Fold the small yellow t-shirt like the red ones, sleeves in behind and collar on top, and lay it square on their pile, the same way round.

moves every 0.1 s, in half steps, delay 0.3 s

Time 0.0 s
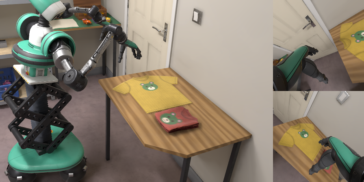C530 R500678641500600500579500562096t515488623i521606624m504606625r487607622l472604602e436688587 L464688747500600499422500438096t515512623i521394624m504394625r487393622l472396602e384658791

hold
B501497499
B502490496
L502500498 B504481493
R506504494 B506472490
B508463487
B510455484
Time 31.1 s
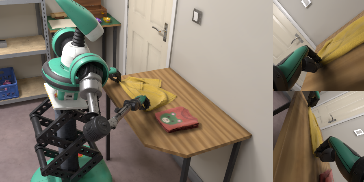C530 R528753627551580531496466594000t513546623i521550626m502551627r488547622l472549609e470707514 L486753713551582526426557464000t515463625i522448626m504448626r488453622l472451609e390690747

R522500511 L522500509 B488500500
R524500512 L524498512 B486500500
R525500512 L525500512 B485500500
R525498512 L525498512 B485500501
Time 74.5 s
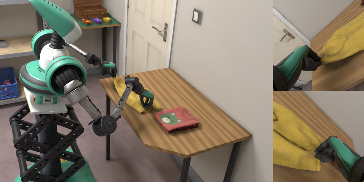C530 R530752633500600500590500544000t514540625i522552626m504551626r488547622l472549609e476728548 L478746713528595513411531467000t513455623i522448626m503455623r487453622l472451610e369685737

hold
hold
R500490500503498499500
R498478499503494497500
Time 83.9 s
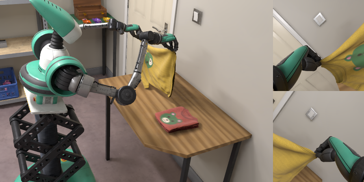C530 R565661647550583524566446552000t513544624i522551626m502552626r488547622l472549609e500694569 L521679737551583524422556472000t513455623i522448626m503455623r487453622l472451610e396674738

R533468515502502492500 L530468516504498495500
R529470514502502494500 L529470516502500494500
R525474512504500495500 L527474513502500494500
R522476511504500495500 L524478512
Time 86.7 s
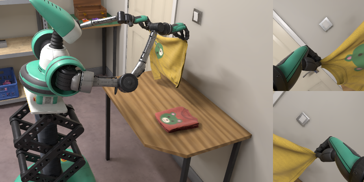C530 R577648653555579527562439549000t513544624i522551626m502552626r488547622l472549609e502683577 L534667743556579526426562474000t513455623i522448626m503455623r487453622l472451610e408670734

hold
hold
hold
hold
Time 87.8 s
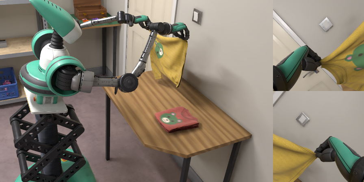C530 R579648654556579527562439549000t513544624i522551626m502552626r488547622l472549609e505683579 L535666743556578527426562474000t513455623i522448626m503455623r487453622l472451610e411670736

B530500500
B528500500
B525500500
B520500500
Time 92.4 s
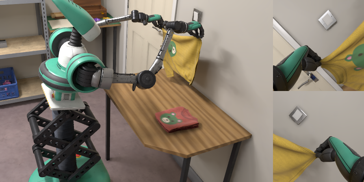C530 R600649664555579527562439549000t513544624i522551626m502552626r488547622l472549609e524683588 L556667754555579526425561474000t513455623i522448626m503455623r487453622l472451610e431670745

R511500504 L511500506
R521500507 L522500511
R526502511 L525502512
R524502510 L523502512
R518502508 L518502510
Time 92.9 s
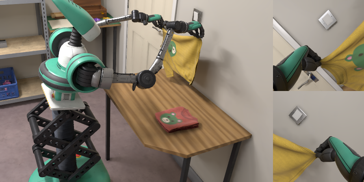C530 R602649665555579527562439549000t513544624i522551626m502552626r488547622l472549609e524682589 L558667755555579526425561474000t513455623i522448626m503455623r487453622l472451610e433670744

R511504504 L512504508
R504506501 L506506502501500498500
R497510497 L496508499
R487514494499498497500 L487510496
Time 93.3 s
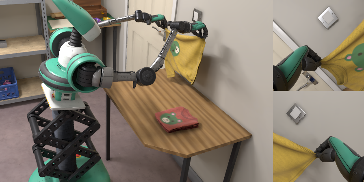C530 R606650667555579527562440550000t513544624i522551626m502552626r488547622l472549609e524680591 L563668757555579526425561474000t513455623i522448626m503455623r487453622l472451610e436670743

R478516489 L480512491
R470518484500498500500 L473516485
R466522483500498500500 L468520483
R464526482498498499500 L466522483
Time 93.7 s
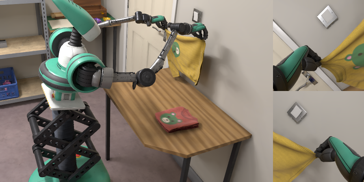C530 R606652666556579527562439550000t513544624i522551626m502552626r488547622l472549609e524683590 L562670757556579526426561474000t513455623i522448626m503455623r487453622l472451610e435671743

R462528481497496501500 L466524483
R462530481496496505500 L468526483
R464532482494496506500 L467526485e465504510
R466534483493494508500 L467528485
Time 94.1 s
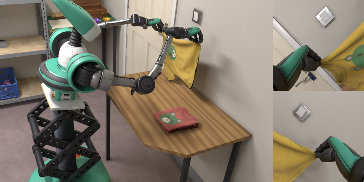C530 R599657663556578527560439551000t513544624i522551626m502552626r488547622l472549609e523690584 L556675754556578527426562474000t513455623i522448626m503455623r487453622l472451610e429674746

R464536482493494508500 L467530485
R460538481491494508500 L468532483
R461540479491494510500 L466534483
R459542478492494510500 L464534482
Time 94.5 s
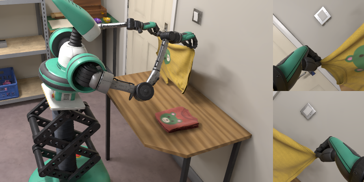C530 R590665658552582526561444556000t513545624i522551626m502552626r488547622l472549609e522698577 L548681750556578527426562474000t513455623i522448626m503455623r487453622l472451610e420677748

R458546480492494510500 L464536482
R458546480491494510500 L464538482
R457546478491494510500 L464538482
R455546477492496510500 L462540481
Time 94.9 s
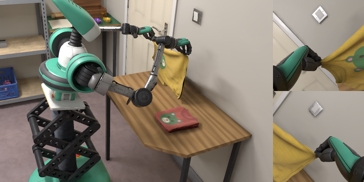C530 R580674654545586523561451562000t513545624i522551626m502552626r488547622l472549609e519703570 L540689746556578527426562474000t513455623i522448626m503455623r487453622l472451610e412679749

R454548479492496512500e486516466 L460540481
R457548478491498514500 L460540481497500501500
R457550478493500517500 L460542481
R455552477493500517500 L460544481
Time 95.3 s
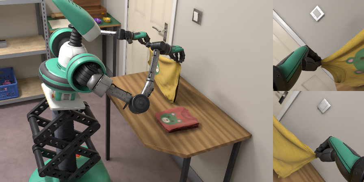C530 R571685649539590519562460567000t513545624i522551626m502552626r488547622l472549609e516708563 L532698742556578527426562474000t513455623i522448626m503455623r487453622l472451610e404681749

R455550477493500517500 L460544481
R453550476492500518500 L461542479
R453552476490500518500 L460544481
R454552479491500516500 L460544481
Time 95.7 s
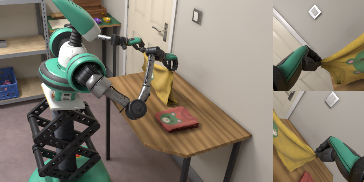C530 R560697644528595514566471569000t513545624i522551626m502552626r488547622l472549609e512712557 L524707738556579527426562473000t513455623i522448626m503455623r487453622l472451610e397682749

R498500499500500500500 L510488503500500500500
R498502499
hold
hold
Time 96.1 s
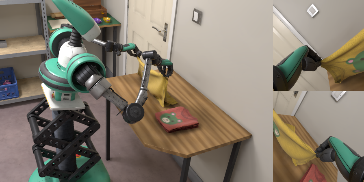C530 R555702642522597511567477570000t513545624i522551626m502552626r488547622l472549609e511713555 L516716735556579527426562474000t514454623i522448626m503455623r487453622l472451610e392682748

hold
hold
hold
hold
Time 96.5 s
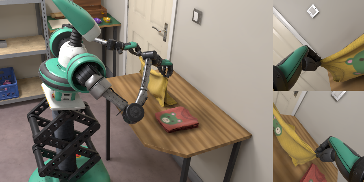C530 R555702641522597511567477570000t513545624i522551626m502552626r488547622l472549609e510713555 L519712736556579527426562473000t514454623i522448626m503455623r487453622l472451610e395683749

hold
hold
hold
hold
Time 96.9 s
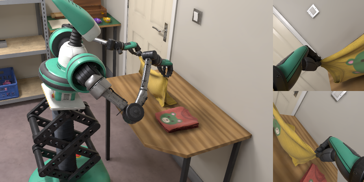C530 R555702642522597511567477570000t513545624i522551626m502552626r488547622l472549609e510713555 L519712736556579527426562473000t514454623i522448626m503455623r487453622l472451610e395683749

hold
hold
hold
hold
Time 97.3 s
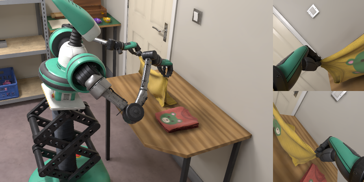C530 R555702642522597511567477570000t513545624i522551626m502552626r488547622l472549609e510713555 L519712736556579527426562473000t514454623i522448626m503455623r487453622l472451610e395683749

hold
hold
hold
hold
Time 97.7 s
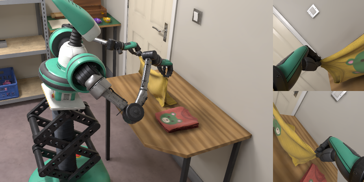C530 R555702642522597511567477570000t513545624i522551626m502552626r488547622l472549609e510713555 L519712736556579527426562473000t514454623i522448626m503455623r487453622l472451610e395683749

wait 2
R498492499 L500492500
R496474499e496480501 L498474499501500498500e496498494
R496456499e489460501 L498456499e490492491
R496444499501500498500e487448500 L496446499e492484487
R498448499e491450503 L497446497e495488488
R503456499e491454503 L500454500e496490486
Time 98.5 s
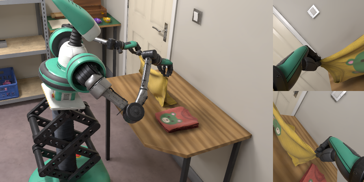C530 R555698642522597511567477570000t513545624i522551626m502552626r488547622l472549609e510709556 L519708736556578527426562474000t514454623i522448626m503455623r487453622l472451610e394682748

R502464501e487458500 L504464501e498494487
R502472501e486460498 L504472501e497500482
R502484501e486472498 L500486500e498512480
R500496500499500502500 Le499520485
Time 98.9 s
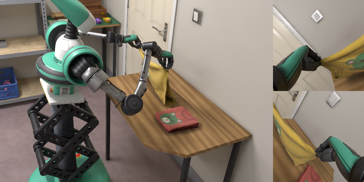C530 R555687641523597511567476570000t513545624i522551626m502552626r488547622l472549609e508698556 L519697736556578527426562474000t514454623i522448626m503455623r487453622l472451610e393679745

R500504500499500502500 L500502500
hold
hold
hold
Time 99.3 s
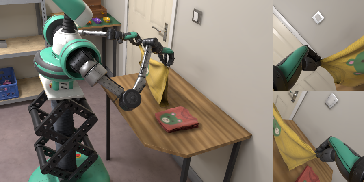C530 R555685641522597511567477570000t513545624i522551626m502552626r488547622l472549609e506695556 L519695736556578527426562473000t514454623i522448626m503455623r487453622l472451610e392682742

hold
R509490505503502499500 L510494503
R523484512503502497500 L520490509
R532480517504504495500 L527486513
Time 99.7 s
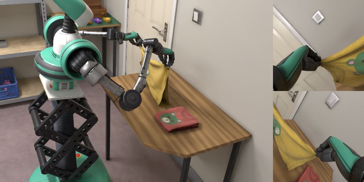C530 R555685642522597511567477570000t513545624i522551626m502552626r488547622l472549609e506695556 L519695736556578527426562473000t514454623i522448626m503455623r487453622l472451610e392682742

R536476518504504493500 L530484516
R540474519504504493500 L535482516
R544472521507506492500 L537480516500500500500
R549468524507506492500 L540478519
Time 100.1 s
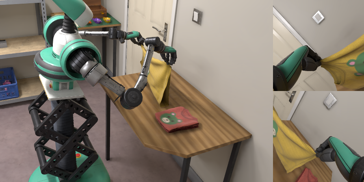C530 R561682644524596513568474568000t513545624i522551626m502552626r488547622l472549609e508693560 L524692738556578527426562473000t514454623i522448626m503455623r487453622l472451610e398684741

R551468525507506492500 L543478522
R552468527508506490500 L543478522
R552468527508506490500 L544476521
R553466525508506490500 L544476521
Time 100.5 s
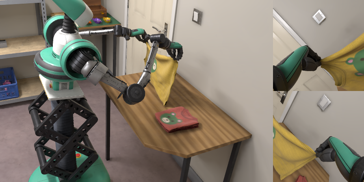C530 R571675649530594515569467564000t513545624i522551626m502552626r488547622l472549609e512689567 L532688742556579527426561473000t514454623i522448626m503455623r487453622l472451610e407685741

R551466525508506490500 L542478520
R549468524507506492500 L540478519
R545470523507506492500 L538480519
R541474522507506492500 L534482517
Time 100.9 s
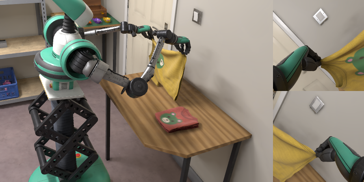C530 R583668655537591519570460560000t513545624i522551626m502552627r488547622l472549609e514684575 L542684747555579526426561473000t514454623i522448626m503455623r487453622l472451610e417684739

R538476519505504491500 L530482516502500501500
R531478514504504493500 L527484513
R525482512504504495500 L522486509
R515488507 L511492506
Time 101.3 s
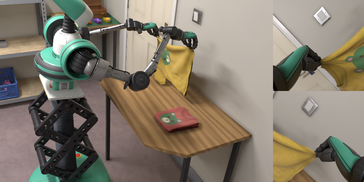C530 R593663660542588521570454555000t513545624i522551626m502552627r488547622l472549609e516679581 L550680751555579526425561473000t514454623i522448626m503455623r487453622l472451610e425682737

hold
hold
hold
hold
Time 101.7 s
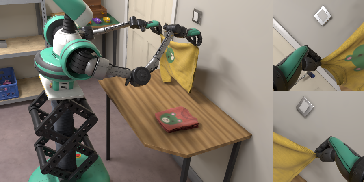C530 R598660663545587521569451553000t513545624i522551626m502552627r488547622l472549609e516677584 L554678753555579526425561474000t514454623i522448626m503455623r487453622l472451610e428681736

hold
L502498501
Le499492504
L500498500
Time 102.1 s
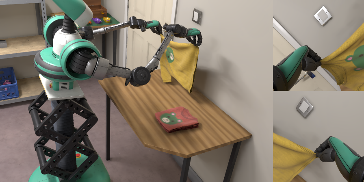C530 R598660662545587522569451553000t513545624i522551626m502552627r488547622l472549609e516677584 L554678753555579527425561474000t514454623i522448626m503455623r487453622l472451610e428681736

hold
hold
hold
hold
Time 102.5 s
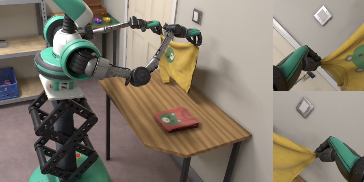C530 R598660662545587522569451553000t513545624i522551626m502552627r488547622l472549609e516677584 L555678753555579527425561474000t514454623i522448626m503455623r487453622l472451610e428680737

hold
hold
hold
hold
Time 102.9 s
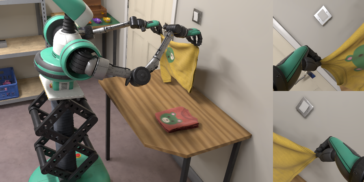C530 R598660662545587522569451553000t513545624i522551626m502552627r488547622l472549609e516677584 L555678753555579527425561474000t514454623i522448626m503455623r487453622l472451610e428680737

hold
hold
hold
R504494501 L503494503
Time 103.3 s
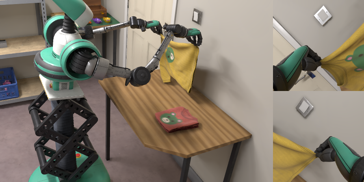C530 R598660662545587522569451553000t513545624i522551626m502552627r488547622l472549609e516677584 L555678753555579527425561474000t514454623i522448626m503455623r487453622l472451610e428680737

R510488503501500498500 L509488505
R513482506 L513482506
R515482505501500498500 L514480509
R517478506 L516476509
R518476508503500499500 L518476510
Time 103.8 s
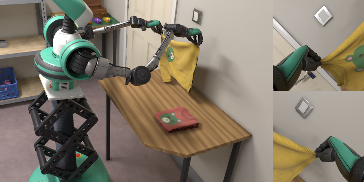C530 R599658663546586522569450553000t513545624i522551626m502552627r488547622l472549609e517675585 L556676754555579527425561474000t514454623i522448626m503455623r487453622l472451610e430678736

R518474508503500497500 L518474510
R519476506 L518476510
R517478507 L517476507
R515480507501502498500 L514478509
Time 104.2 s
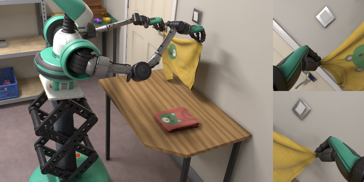C530 R603653665546586523568449553000t513545624i522551626m502552627r488547622l472549609e517670589 L560672756555579526425561474000t514454623i522448626m503455623r487453622l472451610e435675735

R513482504 L512480508
R510484503501500498500 L510484508
R506490502 L505490504
R503496499501500498500
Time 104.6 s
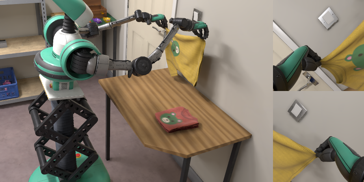C530 R607649666547585523568448552000t513545624i522551626m502552627r488547622l472549609e517664592 L563667758555579526425561474000t514454623i522448626m503455623r487453622l472451610e439672733

hold
hold
R498498499
hold
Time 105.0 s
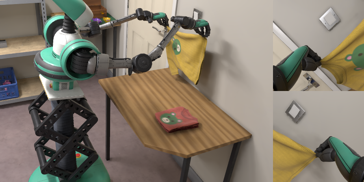C530 R608648667548585523567448552000t513545624i522551626m502552627r488547622l472549609e517663593 L564665758555579526425561474000t514454623i522448626m503455623r487453622l472451610e440671733

hold
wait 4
R494504498 L493504496
R489510496 L485510493
R485516493 L482514490
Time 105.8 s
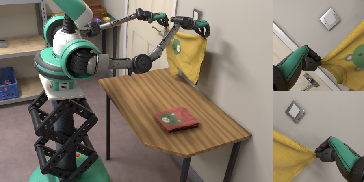C530 R608648667548585523567448552000t513545624i522551626m502552627r488547622l472549609e517663592 L564665758555579526425561474000t514454623i522448626m503455623r487453622l472451610e440671733

R482518492 L480518489
R480520491 L478520489
R480522491499500502500 L475522488
R478524491 L473524487
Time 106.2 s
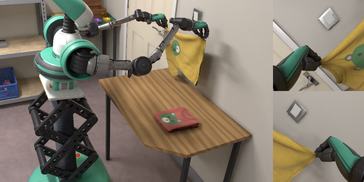C530 R606650666548585523567447552000t513545624i522551626m502552627r488547622l472549609e517668590 L561668757555579526425561474000t514454623i522448626m503455623r487453622l472451610e436674735

R478524489499500502500 L473526487
R478526489 L475526488
R478526489499500502500 L475526488
R480526489499500504500 L475526486
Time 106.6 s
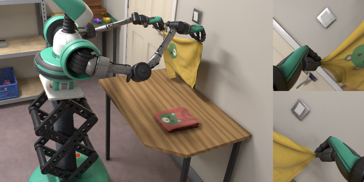C530 R602655664548585523568448552000t513546623i522551626m502552627r488547622l472549609e517673587 L557672755555579527425561474000t514454623i522448626m503455623r487453622l472451610e431677736

R480526489 L477526488
R482524492e497516478 L480524489
R483520493499500502500 L482520490
R487516494 L484516491
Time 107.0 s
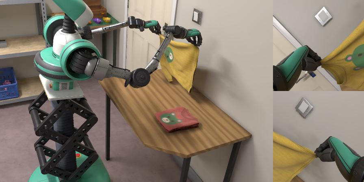C530 R597661661546586522569449552000t513546623i522551626m502552627r488547622l472549609e515680582 L551679752555579527426561474000t514454623i522448626m503455623r487453622l472451610e424682738

R489516494 L487514494
L492508498
R498502499499500502500
hold
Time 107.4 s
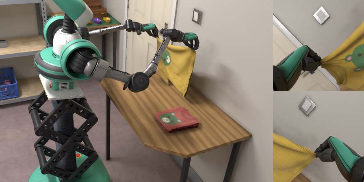C530 R594666660546586522569450552000t513546623i522551626m502552627r488547622l472549609e514683578 L547683750555579527425561474000t514454623i522448626m503455623r487453622l472451610e420684738

hold
hold
hold
hold
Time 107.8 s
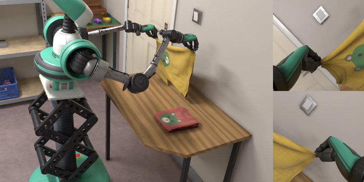C530 R593667660545587522570451552000t513546623i522551626m502552627r488547622l472549609e514683578 L546684750555579527425561474000t514454623i522448626m503455623r487453622l472451610e420684738

hold
hold
L498500499
hold
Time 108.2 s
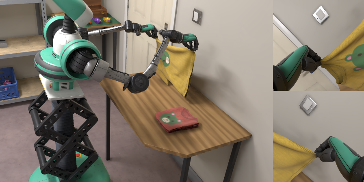C530 R593667660545587522569451552000t513546623i522551626m502552627r488547622l472549609e514683578 L546684750555579527425561474000t514454623i522448626m503455623r487453622l472451610e420684738

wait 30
R453530476499500504500 L456534479e451506509
R404566452496498507500 L413570457498500499500
R381596440495498509500t508539475 L393592446
R377612437494498513500 L393602446
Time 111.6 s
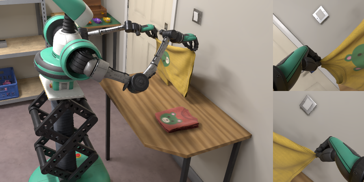C530 R592667659545587522570451552000t513546623i522551626m502552627r488547622l472549609e515683578 L545685749555579527426561474000t514454623i522448626m503455623r487453622l472451610e419684738

R388620443491496516500 L406604453
R403616450490496518500t509536477 L421594460
R415604458490496518500 L433580466
R426588463490496518500 L442568471e452496493
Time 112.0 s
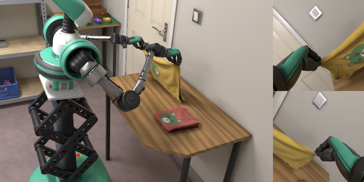C530 R564692645537591518572459556000t512550622i522552626m503549625r488547622l472549609e501701555 L521708737556578527426562474000t514454623i522448626m503455623r487453622l472451610e393689738

R436574469490496518500 L449558475e462494494
R448566473490498518500 L458548480e467498491
R453558476491498516500 L464542482497502501500e473500491
R456554479491496514500 L468538483
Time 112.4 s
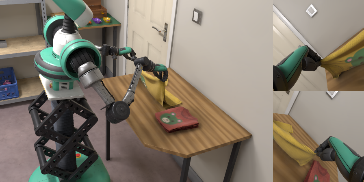C530 R547712637526596513575472560000t512550622i522552626m503549625r488547622l472549609e490706542 L508724731556578527426562474000t514454623i522448626m503455623r487453622l472451610e382689736

R459552478491496514500 L471534486500500500500
R461546479493496515500 L473528487
R464542482494496513500 L477526488
R469538486494496513500 L478524489
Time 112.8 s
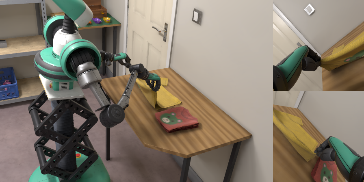C530 R537725632515599507575484564000t512550622i522552626m503549625r488547622l472549609e484706536 L501732728556579526426561474000t514454623i522448626m503455623r487453622l472451610e376690734

R473534487494496511500 L482520492
R477530486495496509500 L483518493
R480524489495496509500 L485514493
R485518493495498509500 L489512494
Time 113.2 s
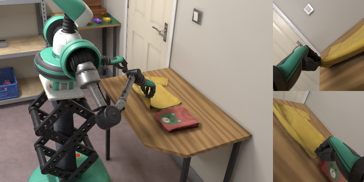C530 R530732629506600503575493566000t512550622i522552626m503549625r488547622l472549609e482705533 L497737725556579526426561474000t514454623i522448626m503455623r487453622l472451610e374690733

R493510496
L498502499
hold
hold
